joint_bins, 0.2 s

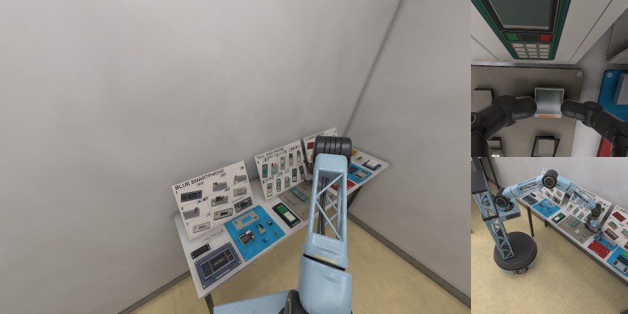R joints 30 59 -10 65 9 55 29, 770 -497 837, 2 -4 -100, 37 -93 4, 28, tips 0 -28 158, 30 122 159, 0 24 160, -30 118 163. Torso joints 465. Base. Camera 27 189 1635, 82 -13 -56, -16 -99 0

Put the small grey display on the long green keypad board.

128 128 128 128 128 128 128 42 128 128 128 128 128 128 128 128 128 128 128 128 128 128 128 128
